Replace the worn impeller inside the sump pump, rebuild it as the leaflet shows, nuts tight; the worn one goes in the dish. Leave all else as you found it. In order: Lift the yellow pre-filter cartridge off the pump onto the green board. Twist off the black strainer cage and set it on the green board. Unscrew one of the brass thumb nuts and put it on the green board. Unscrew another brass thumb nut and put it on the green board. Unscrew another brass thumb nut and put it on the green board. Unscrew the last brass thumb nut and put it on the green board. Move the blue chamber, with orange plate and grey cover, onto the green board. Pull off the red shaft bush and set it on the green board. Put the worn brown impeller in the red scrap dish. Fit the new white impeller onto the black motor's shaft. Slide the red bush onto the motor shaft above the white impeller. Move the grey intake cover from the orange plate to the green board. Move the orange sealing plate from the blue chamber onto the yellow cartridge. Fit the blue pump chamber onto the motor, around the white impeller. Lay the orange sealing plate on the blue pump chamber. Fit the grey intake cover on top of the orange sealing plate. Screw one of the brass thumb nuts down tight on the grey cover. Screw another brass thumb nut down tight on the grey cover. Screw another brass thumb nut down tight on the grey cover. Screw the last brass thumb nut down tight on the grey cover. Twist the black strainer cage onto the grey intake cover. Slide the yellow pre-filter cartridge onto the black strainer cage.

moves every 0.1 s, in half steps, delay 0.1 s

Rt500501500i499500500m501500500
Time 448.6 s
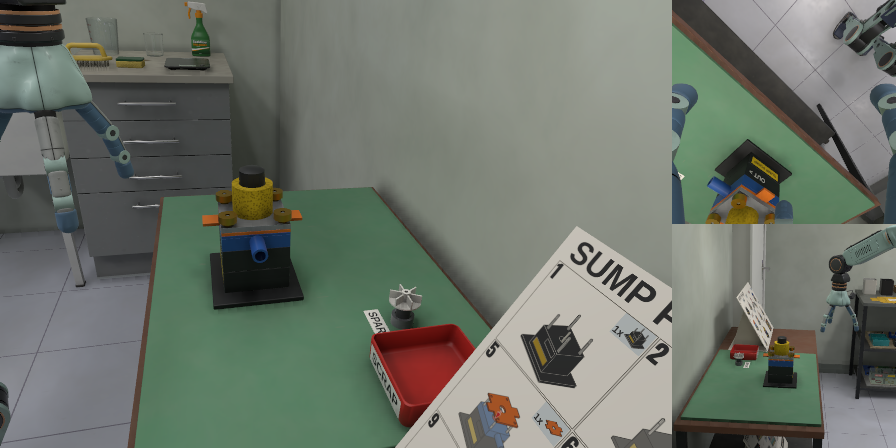C526 R429550371500600499450500587142t500418647i571541647m429541647e355452399

R498500511t500504501i494497502m506497502
R491498527502498499500t500518505i477487506m523487506
R483498554502494499500t500504500i497498500m503498500
R473496580500492500500t500501498i501500497m499500497
R467496600500492500500i507504496m493504496
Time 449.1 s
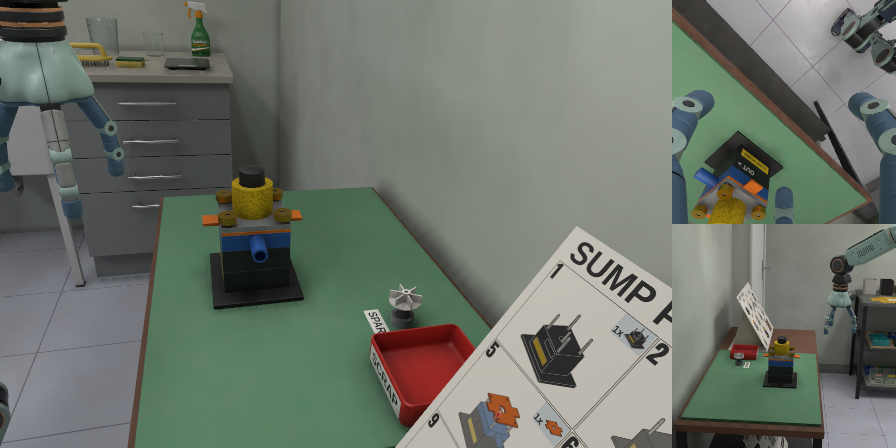C526 R425550382500600500447500585127t500427648i561535649m439535649e350450404

R466496606500492500500t500501499i500500498m500500498
R465494608501492502500t500505499i498499499m502499499
R465494611501490502500t500507500i496498500m504498500
R464496609503490501500i496498500m504498500
R465496611503492501500t500504500i495497500m505497500
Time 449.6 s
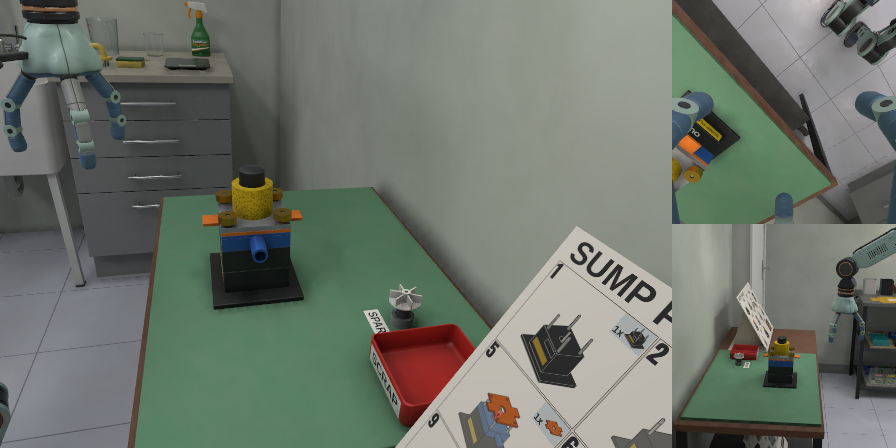C526 R416549409500600499441501581123t500431647i560535647m440535647e340446410

R465496608501492502500t500508500i491495500m509495500
R465496611501490502500t500508500i496497500m504497500
R463496612503490501500t500508500i492495500m508495500
R464496609503492501500t500506500i495497500m505497500
R465494608503492501500t500506500i491495500m509495500
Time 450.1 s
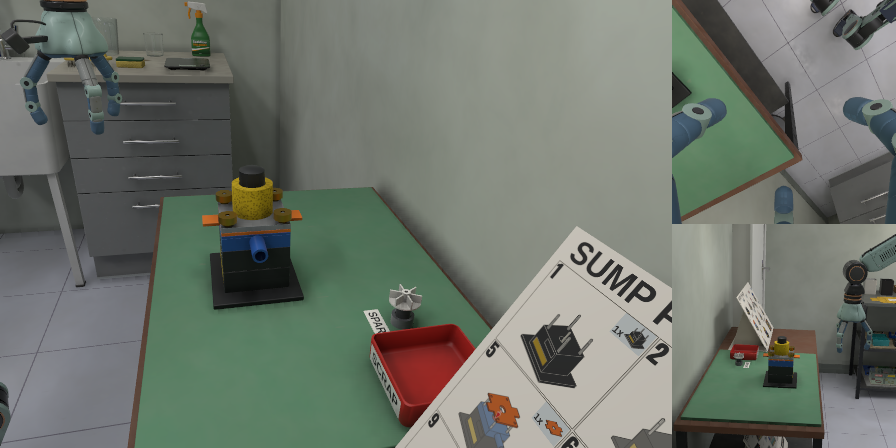C526 R405547441500600499434501575099t500443647i550529647m450529647e334445414

R468496604501492502500t500506500i495497500m505497500
R471498588501492502500t500506500i491495500m509495500
R480498565t500506500i496498500m504498500
R489498538503498501500t500506500i496498500m504498500
Ri490494499m510494499
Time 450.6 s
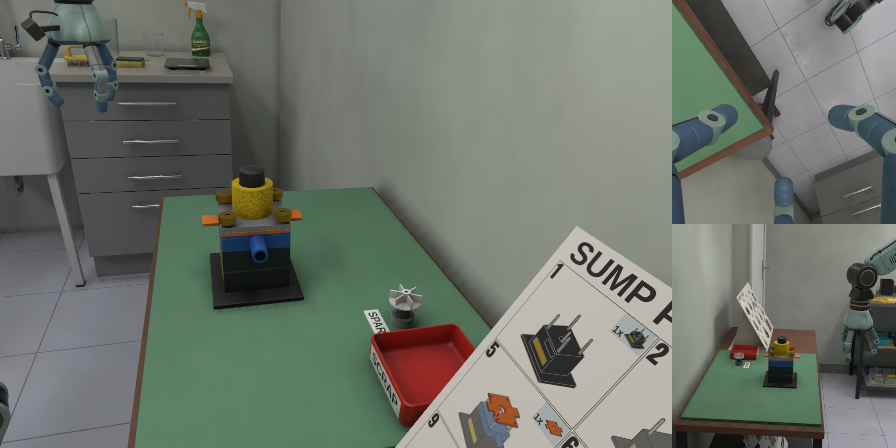C526 R398547462500600499430501571080t500452647i542524647m458524647e335446417

Rt500515498i475486494m525486494
Rt500507499i492495499m508496499
R500500500t500498500i507504501m493504501
Ri514508503 B501499499
B504496497
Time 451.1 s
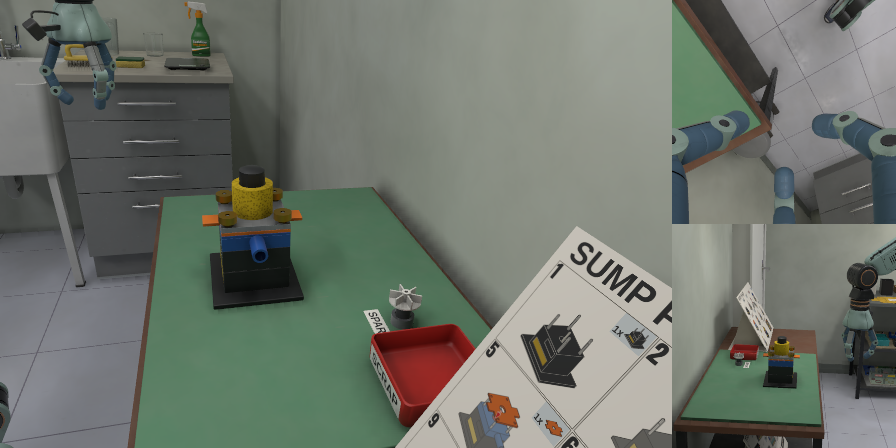C526 R398547462500600500430500571063t500458646i533519646m467519646e335446417

Rm496502500 B509490493
B514484489
B519479485
B522475482
B526471479
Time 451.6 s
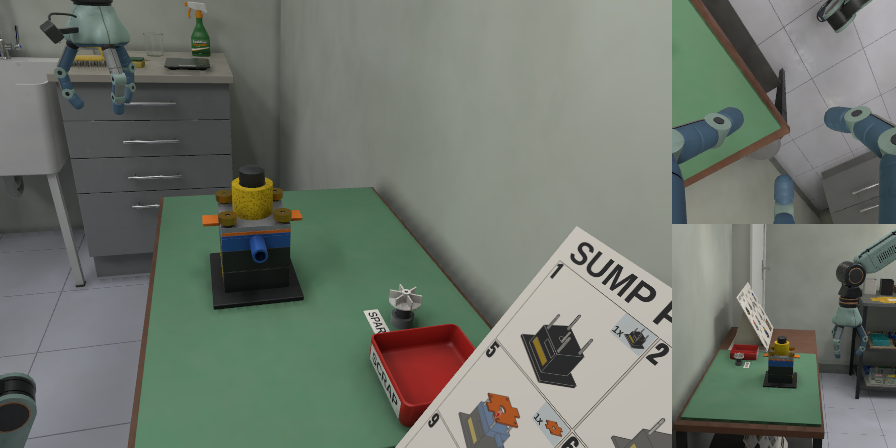C526 R410547455500600500433500574074t500455646i539522647m461523646e343446414

B528468477
B530466475
B532463474
B533463473
B532463473
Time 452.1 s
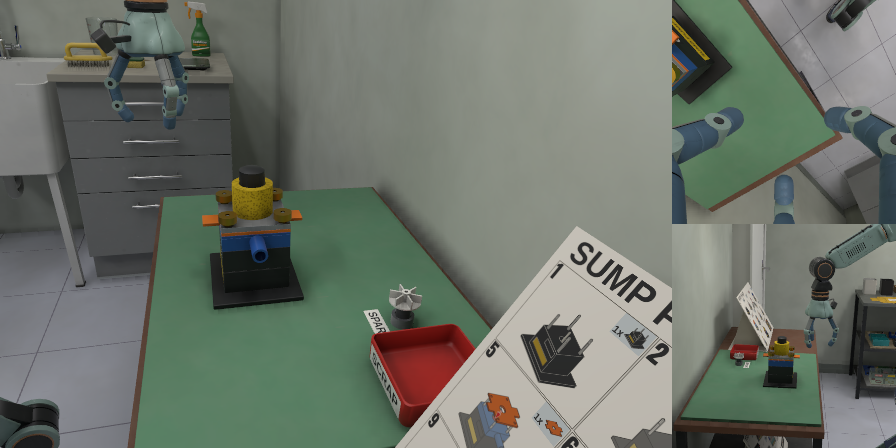C526 R437547438500600500440500580074t500455646i539522647m461523646e366446403

B531465475
B530466476
B527469477
B524473480
B521477484
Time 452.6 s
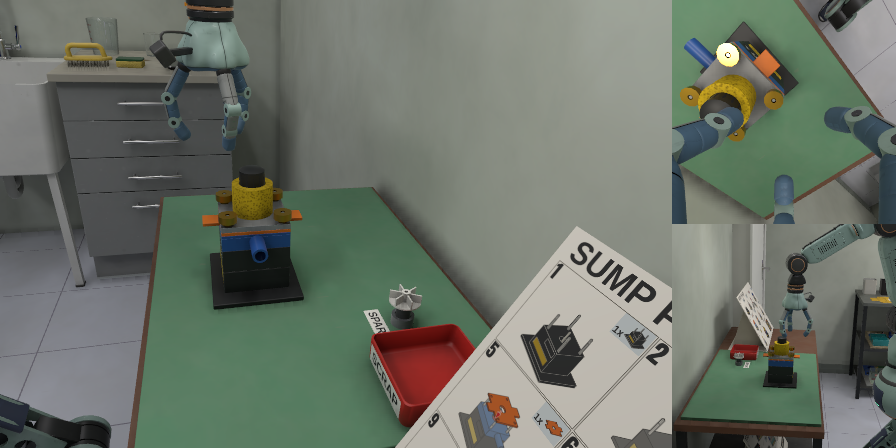C526 R463547418500600500448500585074t500455646i539522647m461523646e389446390

B517481486
B512486490
B507492494
hold
hold
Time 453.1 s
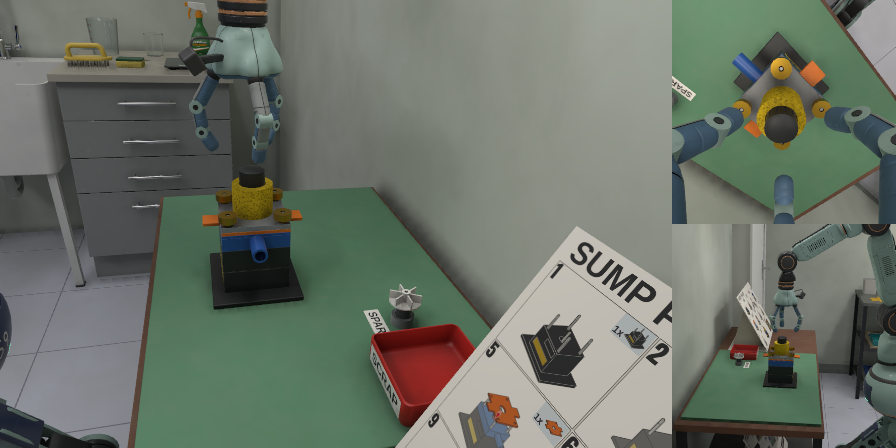C526 R474547409500600500451500587074t500455646i539522647m461523646e400446383

hold
hold
hold
hold
R501502502t500501500i499500500m501499500
R508508505t500503500i496498499m504498500
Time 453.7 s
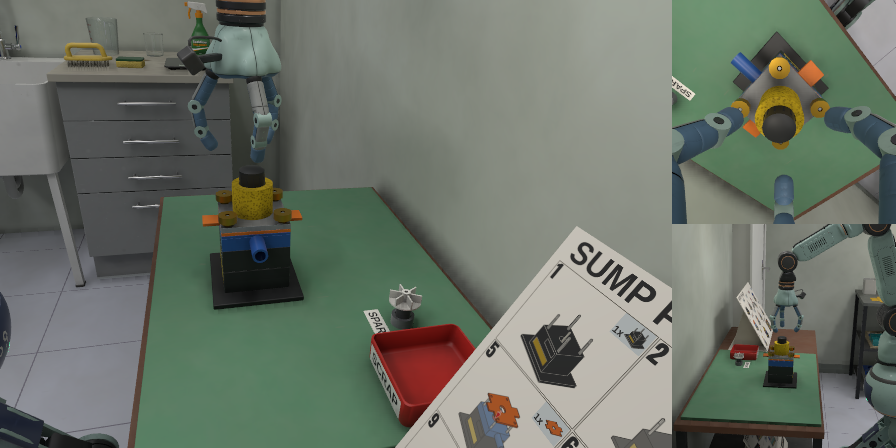C526 R473547409500600500451500587074t500455646i539522647m461523646e400446383

R513518506t500501500i499499500m501500500
R509536503
R504552502
R500558500m499500500
R500554500t500505500i495498500m504497500
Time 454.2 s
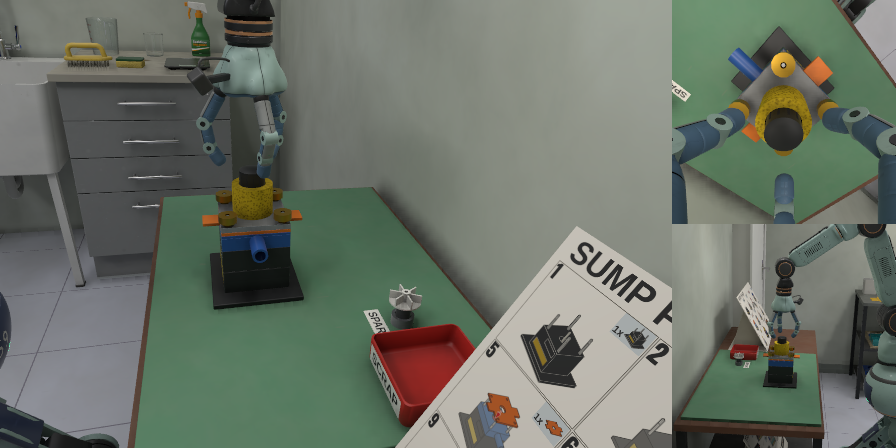C526 R475556410500600500451500587071t500456646i538522647m462522646e407448385

R499542498
R500526500t500505500i495497500
R500512500t500505500i495497500m504498500
Rt500505500i495497500m504498500
R500500500t500505500i495497500m504498500
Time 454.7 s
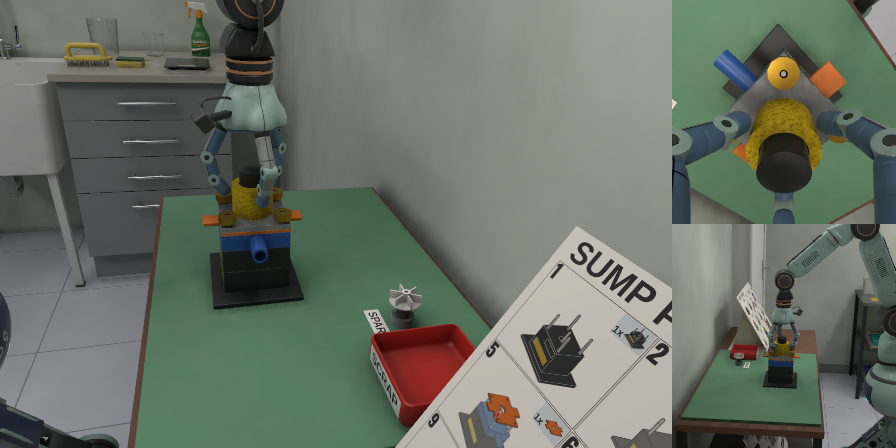C526 R475564410500600500451500587060t500462646i532519647m466519647e410450386

Rt500505500i495497500m504498500
Rt500501500i499499500m501500500
Rt500504499i494496498m506497499
Rt500508497i489493495m511493496
Rt500511496i485491494m515491495
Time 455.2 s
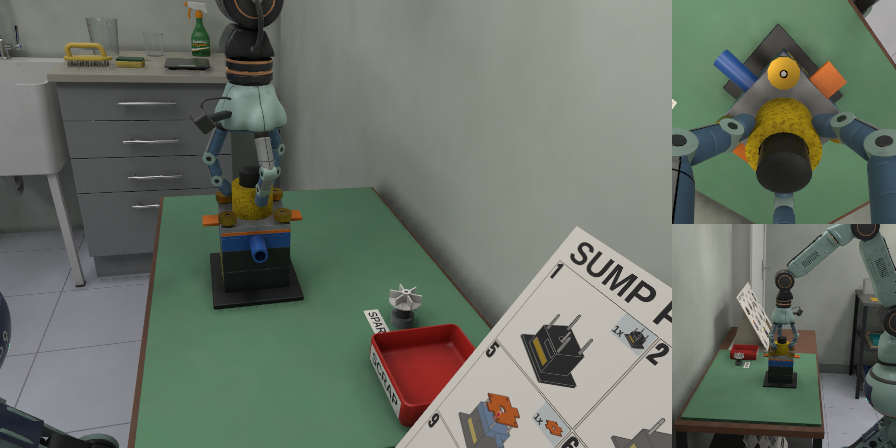C526 R475564410500600500451500587052t500466647i529516647m469518647e410450386

R500496500i486492495m514492495
R500480500
R500458500
R500426500t500510497
R500404500
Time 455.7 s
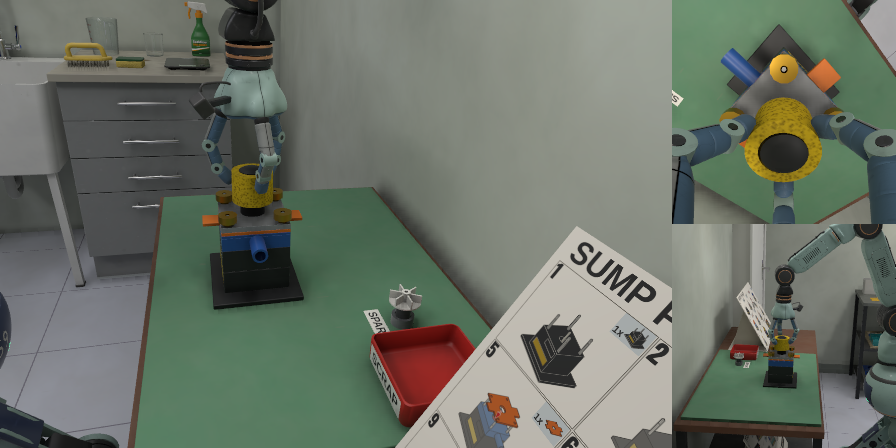C526 R475557410500600500451500587050t500467646i528516646m470517646e407448385

R499418498
R501450502
R509470513498506501500
R517482530500512500500
R529510548501520502500
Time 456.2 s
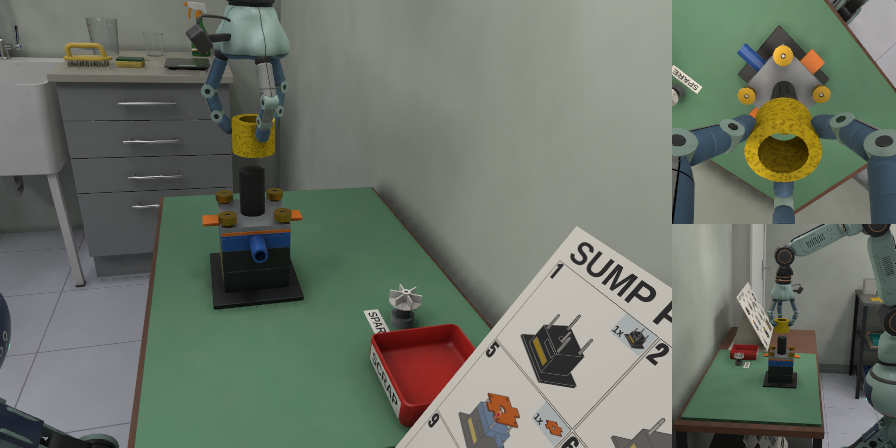C526 R476541412500600500454500589050t500467646i528516646m470517646e401446383

R540538565501526502500
R547558577500528500500
R548566581500530500500
R547568579500530500500
R546570578502530499500
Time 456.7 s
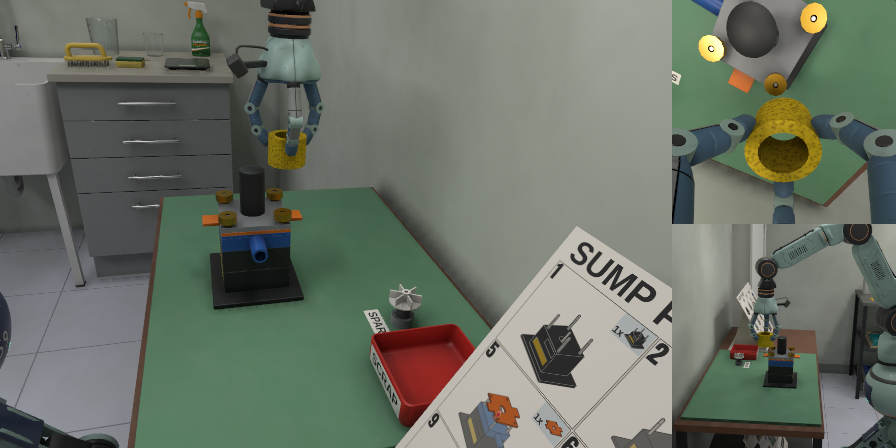C526 R487553431499600499477500597050t500467646i528516646m470517646e416454393

R547572577502530499500
R548572578502530499500
R547570579502530499500
R546570578501530497500
R546572575501530497500
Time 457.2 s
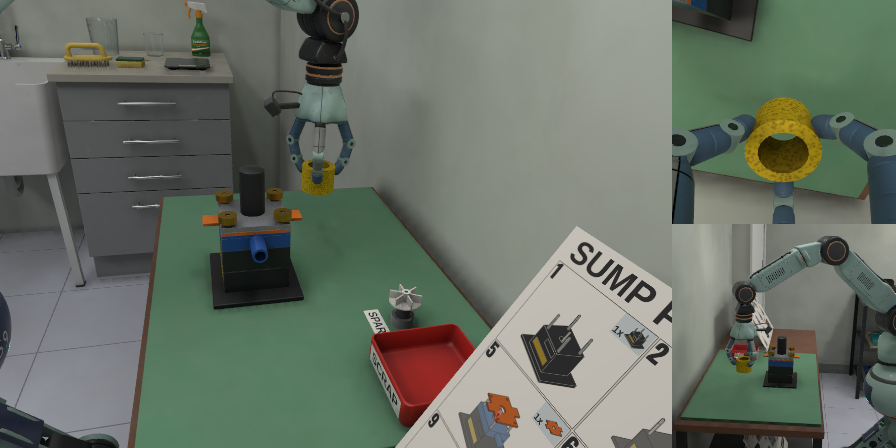C526 R500572453499600499505501600050t500467646i528516646m470517646e433471408

R544574572502530499500
R535572558502524499500
R523564540502514499500
R512548518502506499500
R505532504
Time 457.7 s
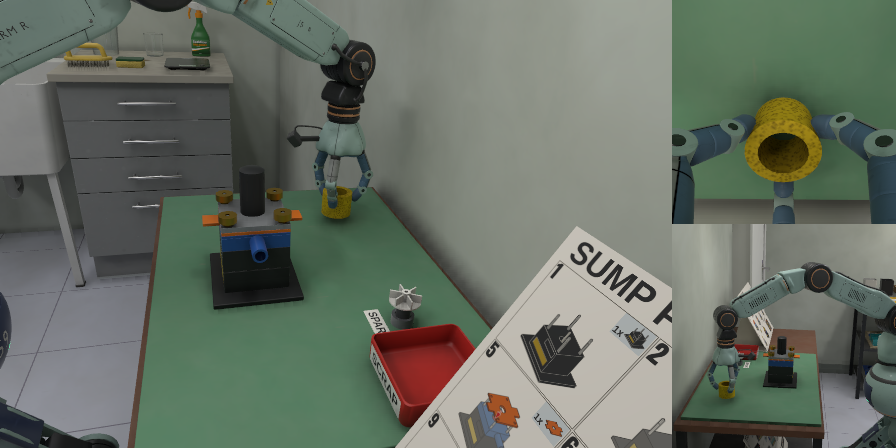C526 R509592468499600499526501597050t500467646i528516646m470517646e444496422

R502514499
R500506500
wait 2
R502504499t500505499i493496498m506496499
R502502499500500500500t500501500i499500500m501500500
Rt500498500i502501500m498501500
Rt500496500i503502500m496502500
Rt500491500i509506500m492505500
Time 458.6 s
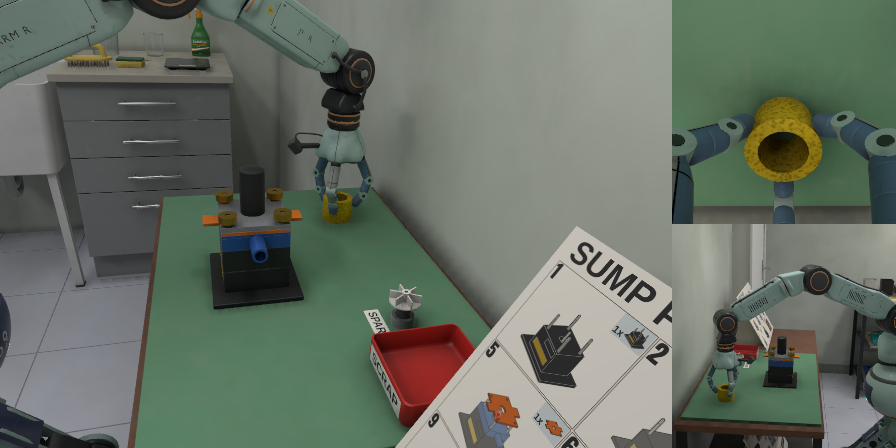C526 R509593468500600500526500597054t500465646i530517647m469518646e445497422

Rt500491500i509506500
Rt500494500i506504500
Rt500498500
hold
hold
hold
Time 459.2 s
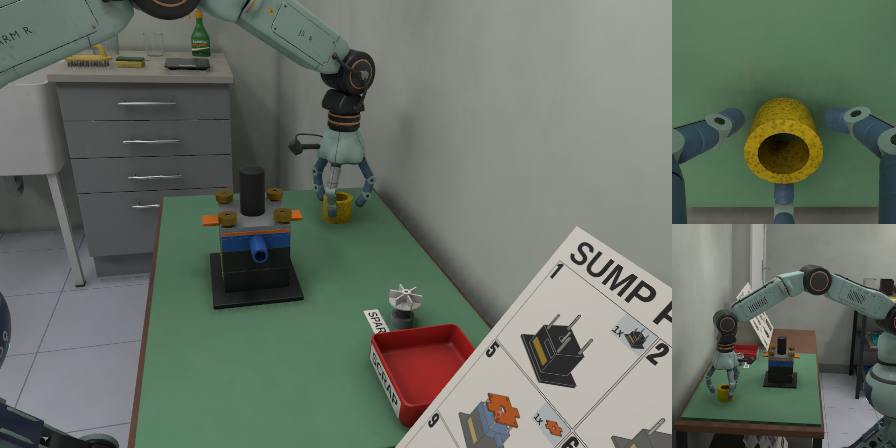C526 R509593468500600500526500597072t500456646i538522646m462522646e445496422

R500488500
R500476500
R500464500
R498454497500502500500t500504500i497498500m503498500
R488440482500508500500t500503500i495497499m504498500
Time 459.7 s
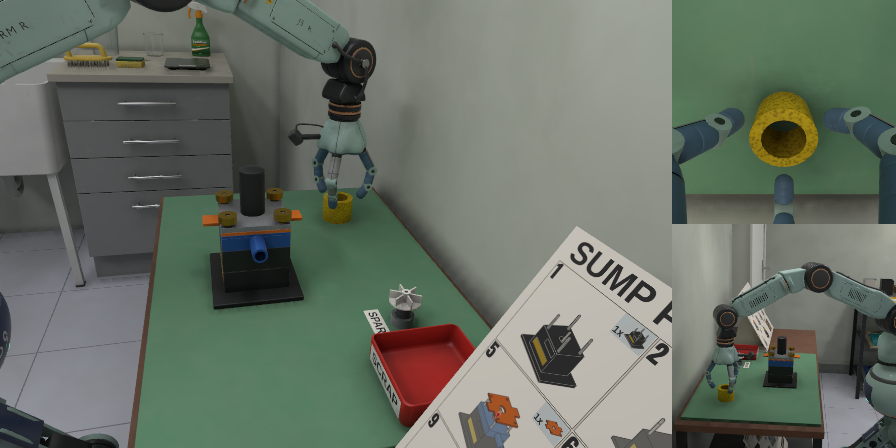C526 R509586468500600500527500596071t500457646i538522647m462522646e443493421

R476430463500514500500t500504500i496498500
R464428440500524500500t500505500i496498500m504498500
R455432424500532500500i496498500
R451434417498534501500t500504500i496498500m504498500
R449436414499534503500t500504500i497498500m503498500
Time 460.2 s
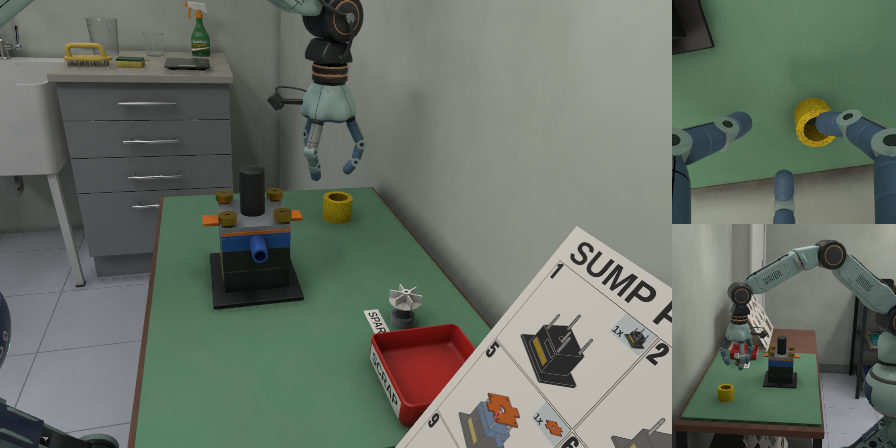C526 R499567451501600500548499588058t500463646i531518646m468519646e432470408

R449438414499534503500t500501500i500500501m500499500
R448440412498534501500t500503499i496497499m504497499
R447446411498536501500t500501500i499499500m502499500
R445454407499536503500t500504500i495497499m504498500
R445468407499536503500t500507498i491495497m509495498
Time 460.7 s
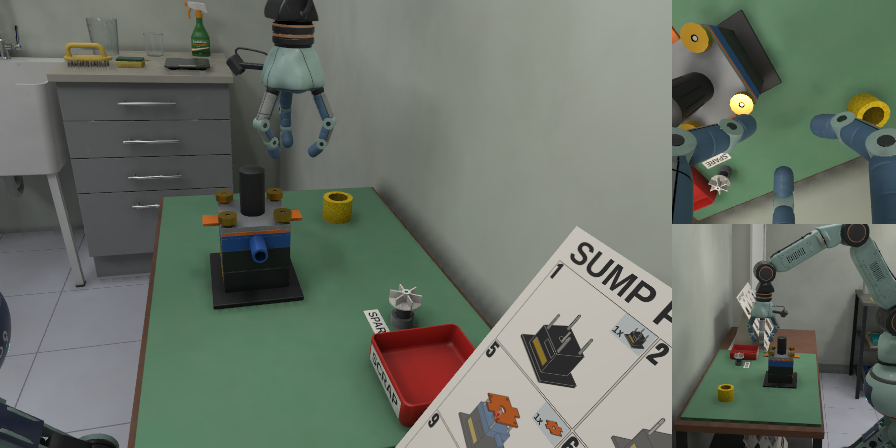C526 R486553430501600501572499570051t500467646i529516646m471517646e418455395

R447478411498534501500t500501500i498499500m502499500
R458488427498526501500t500497501i504502501m498502501
R470496450498520501500m495503502
R486500475
R497500492
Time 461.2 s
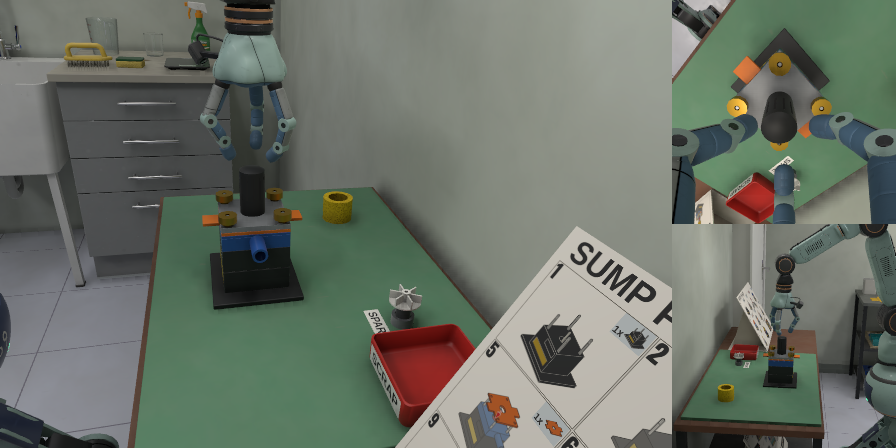C526 R475549411501600501587499550050t500467647i528516646m472516647e403447384

hold
hold
R500522500498500501500t500501500i499500500m501499500
R501542497t500506498i493496498m508496497
R502552499t500505500i496498500m504497500
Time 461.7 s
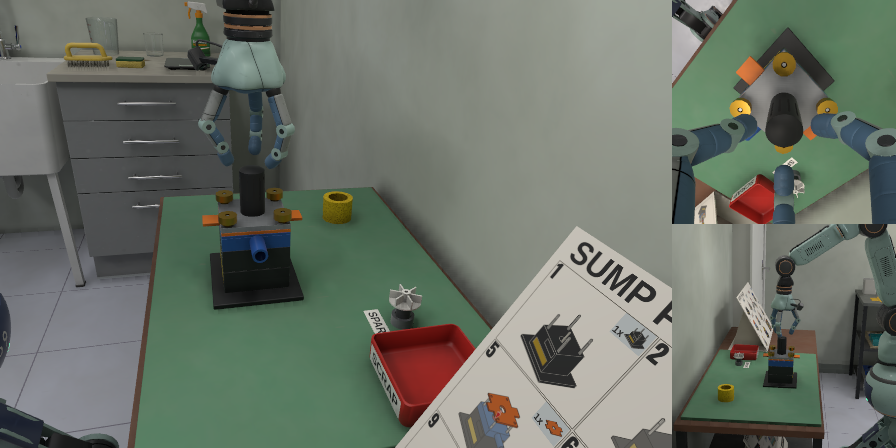C526 R475552410500600500587500550050t500467647i529516646m472516647e404447384

R500550500t500504500m504498500
R498532501t500503501i498499501m502499501
R500510500t500504501i497498501m504498501
Rt500504500i496498500m504498500
Rt500505500i496498500m504497500
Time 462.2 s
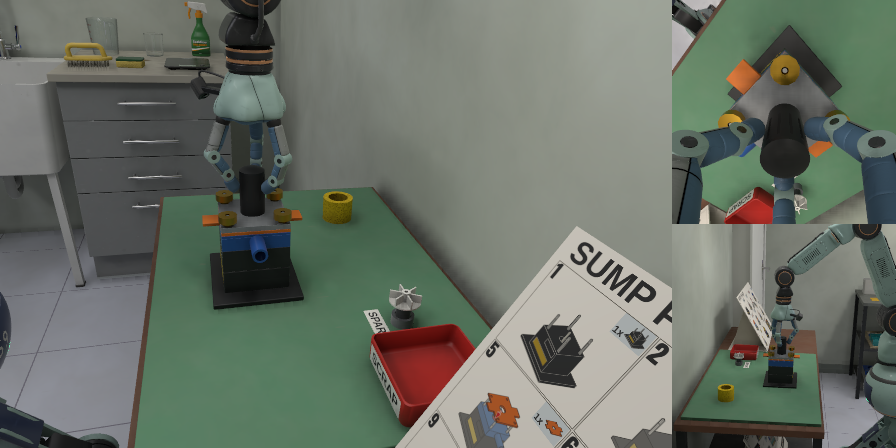C526 R475560410500600500587500550035t500475647i523513647m479512647e408449386

Rt500505500i495498500m505497500
Rt500502499i497498499m503498499
Rt500514493i482490490m518490490
Rt500525486i469482479m531482478
R500498500t500530482i464479472m537479471
R500492500
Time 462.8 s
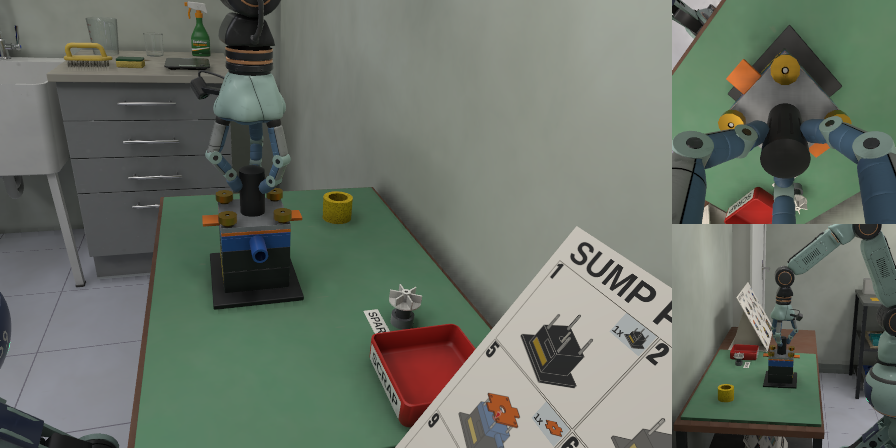C526 R475561410500600500587500550028t500478646i520512646m481511646e408449386

R500484500m535480472
R500482500m535479472
R500484500
R500484500
R500484500
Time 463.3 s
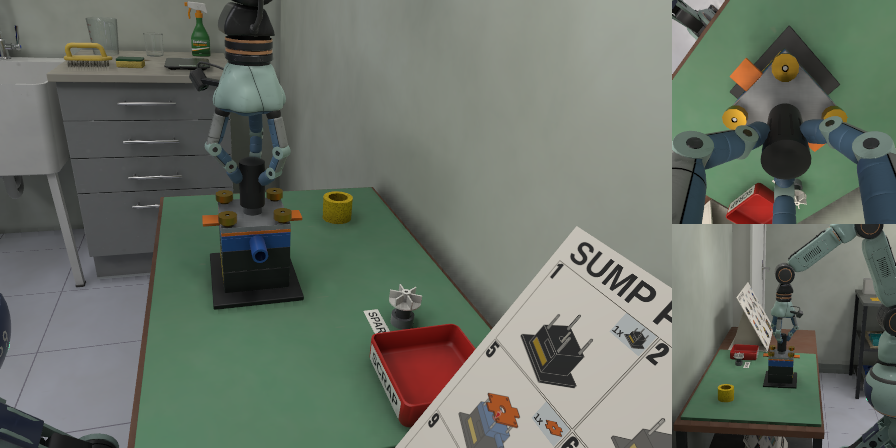C526 R475557410500600500587500550028t500479645i520512646m482511646e406448385

hold
hold
R500500500
hold
R500496500
R500482500
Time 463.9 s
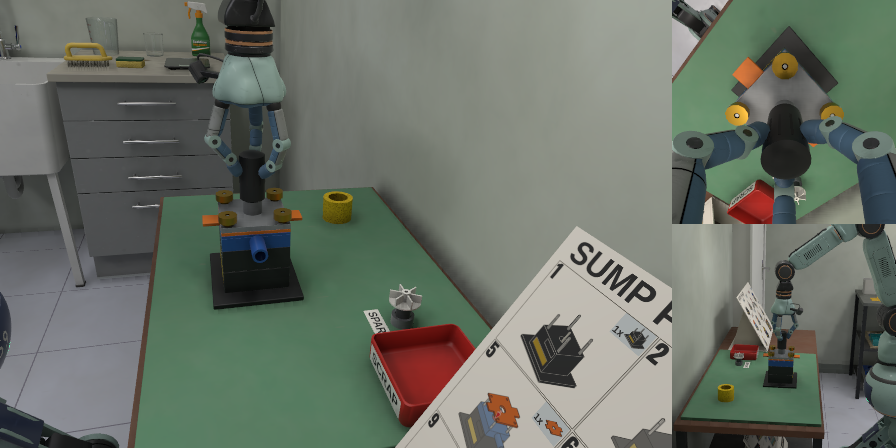C526 R475555410500600500587500550028t500479645i520512646m482511646e406448385

R504466502501504502500
R515462512501518502500
R531474523500534500500
R557502540500552500500
R575530554500566500500
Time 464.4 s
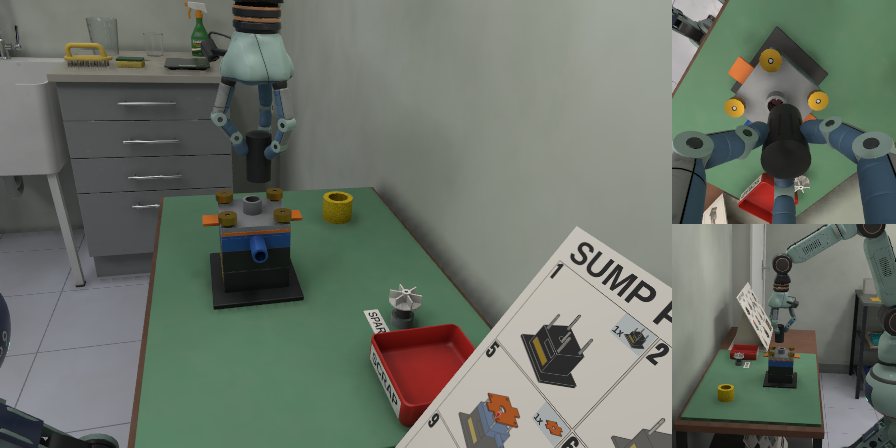C526 R480548414500600500594500533028t500479645i520512646m482511646e409449387

R581554559498572501500
R578570557500574500500
R573580553502574499500
R568584549501572497500
R565590546499574498500
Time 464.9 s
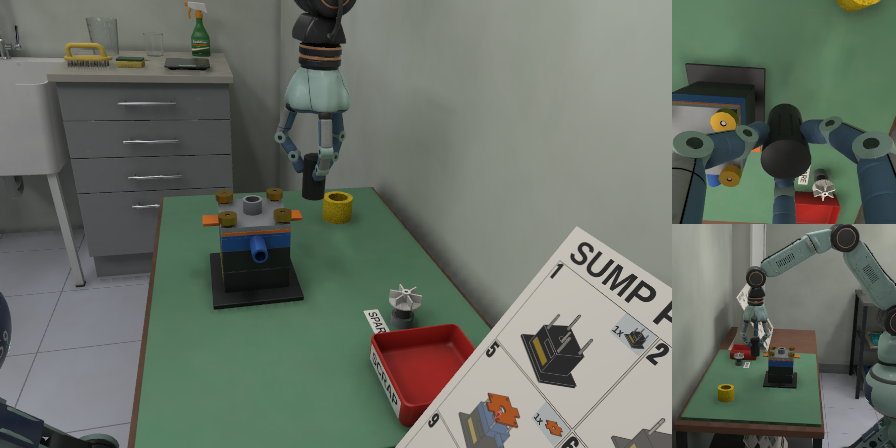C526 R499562428499600500596501473028t500479645i520512646m482511646e428462396

R562592543499572498500
R548586533502560499500
R531576523502544499500
R515556512501524497500
R503534505
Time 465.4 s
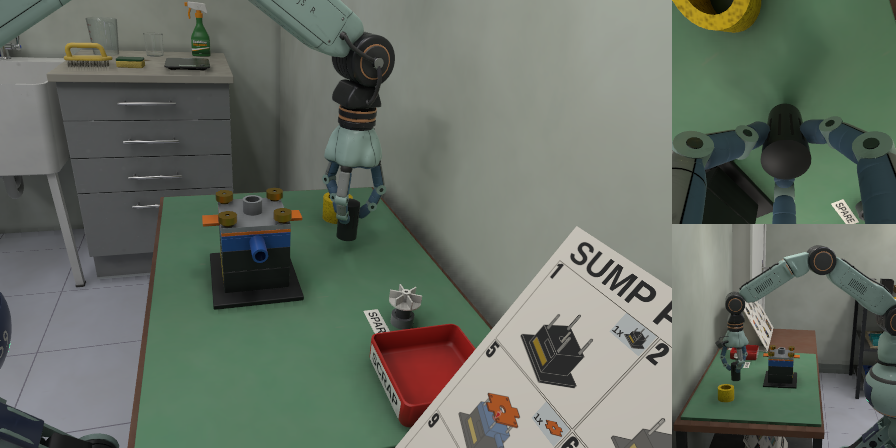C526 R513585438498600499565501424028t500479645i520512646m482511646e444482406

R498516501
R499506498
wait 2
Rt500515493i480489490m520488489
R500502500t500499500i499500500m501500500
Rt500498500i502501500m498501500
Rt500496500i503502500m497502500
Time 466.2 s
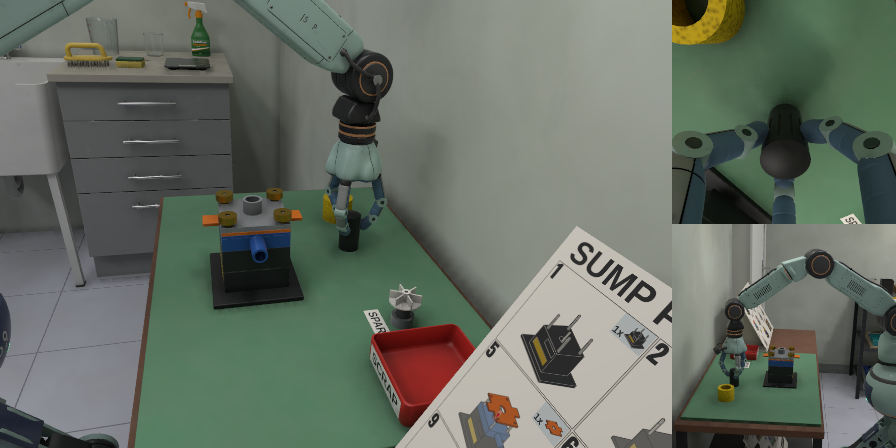C526 R513589438500600500562500422031t500477646i521512646m480512646e445484406

Rt500493500i506504500m493504500
Rt500491500i507504500m492505500
Rt500495500i504502500m494503500
Rt500498500m498501500
Rt500500501i500500501
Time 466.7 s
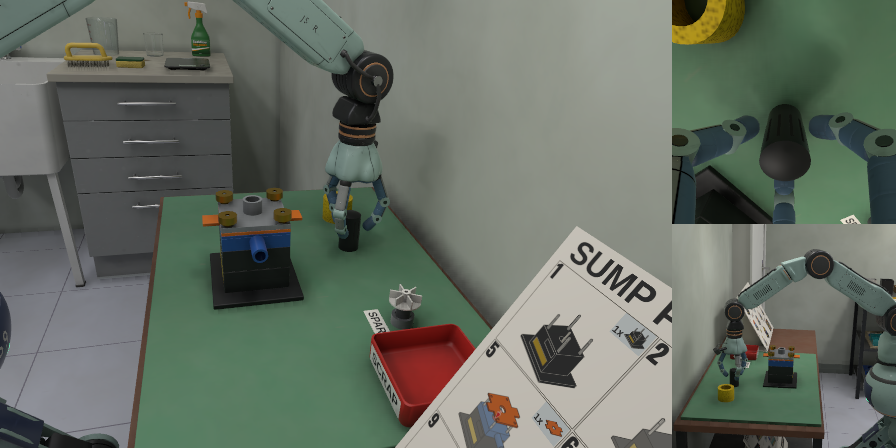C526 R513590438500600500563500422048t500468647i528516647m473516646e445484406

hold
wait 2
R500486500
R500470500
R500452500
R498444497500504500500t500504500i496498500m503498501
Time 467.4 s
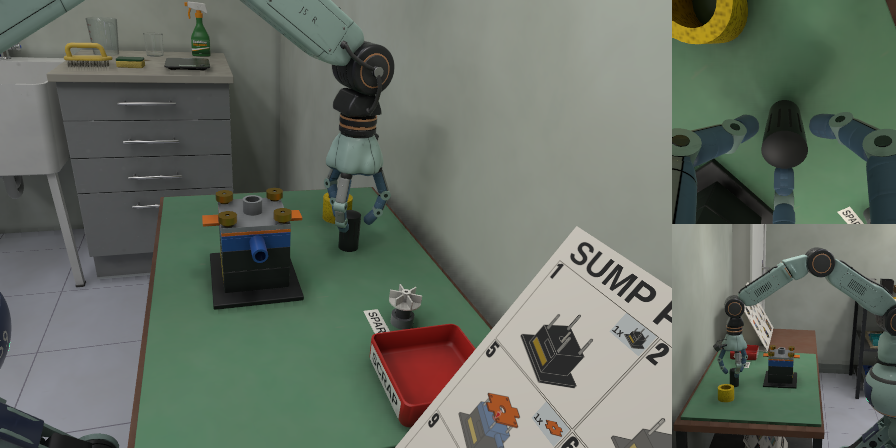C526 R513584438500600500563500422048t500468647i528516647m473516646e444481406

R487444484500524500500t500508497i489494496m509495497
R473446465500546500500t500504500i496498500m503498500
R457448445500568500500t500506499i493496498m507496498
R445452426499582503500t500512496i486492494m514492494
R438458419499586503500t500503499i496498499m504498499
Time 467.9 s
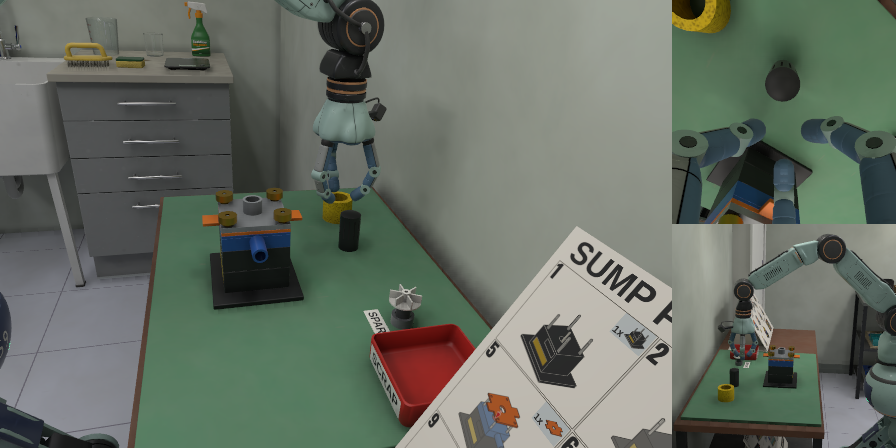C526 R506571429500600500527500404031t500476646i520511645m480512645e436471400

R437462417498588501500t500495502i506503503m495503503
R435470418498588501500i510506504
R441480424499586503500
R454490440499574503500
R468496459498558501500
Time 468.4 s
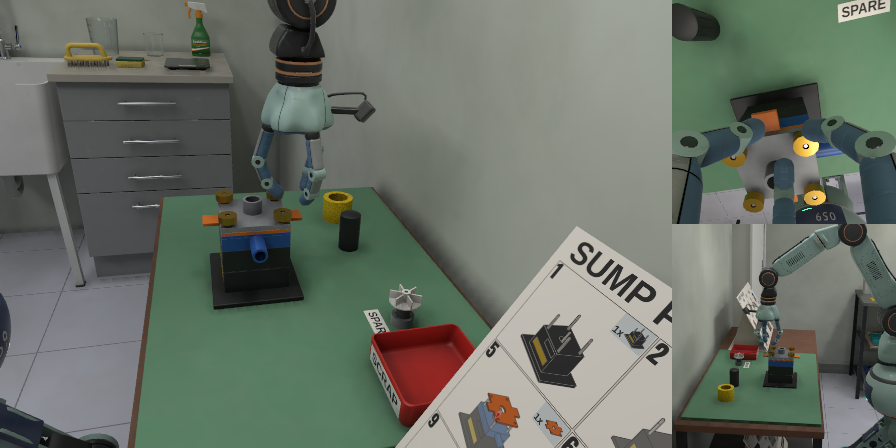C526 R489562406500600501444501417036t500474647i523513646m478513647e418454387

R484498479498532501500
hold
hold
hold
R500522500t500501500m501499499
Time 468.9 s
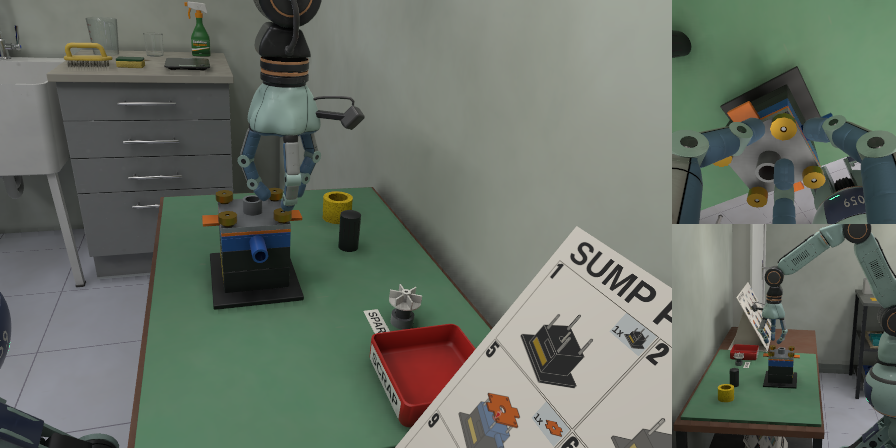C526 R487562403500600500432500426037t500474647i523513646m478513647e416453386

R500540500t500505500i496498500m505497500
R500534500
R500518500t500505500i496498500
R500508500t500505500i496498500m505497500
R500504500t500505500i496498500m505497500
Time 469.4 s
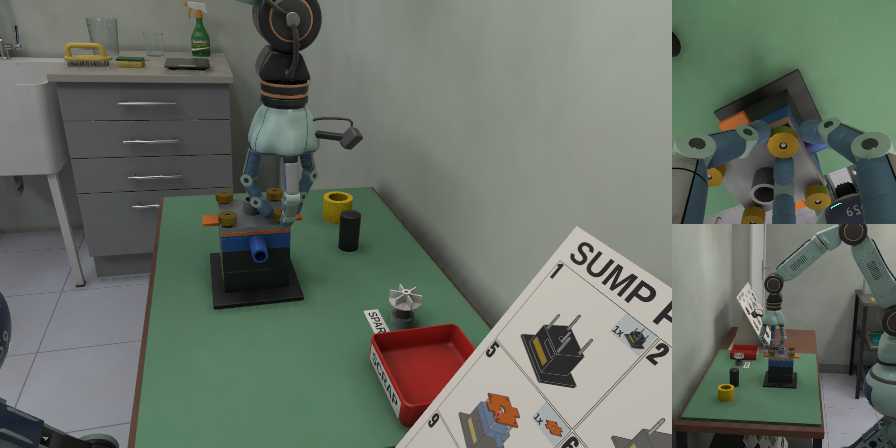C526 R487569403500600500433500426027t500479647i519511646m482510647e419454386

Rt500505500i496497500m505497500
Rt500500499i496497500m500500499
Rt500503498i497498498m505497497
Rt500508497i493496496m510494495
Rt500510496i491495495m512493494
hold
R500500500500476500500
